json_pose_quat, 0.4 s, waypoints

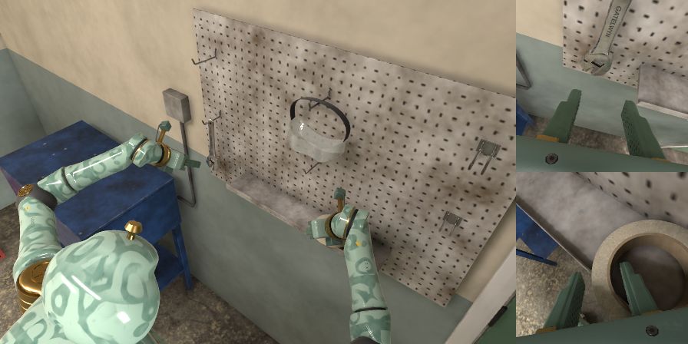R 633 -31 1138, 29 55 -78, 79 -60 -12, 41. L 564 407 1212, 75 -2 -66, 4 -100 7, 46. Camera -2 -331 1939, 59 48 -65, 63 -78 0
{"right": {"position": [0.633, -0.031, 1.138], "rotation": [0.196, -0.855, -0.401, -0.263], "gripper": 0.041}, "left": {"position": [0.564, 0.407, 1.212], "rotation": [0.025, 0.909, 0.034, 0.414], "gripper": 0.046}}

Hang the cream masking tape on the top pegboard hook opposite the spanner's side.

{"right": {"position": [0.633, -0.031, 1.139], "rotation": [0.196, -0.855, -0.401, -0.264], "gripper": 0.001}}
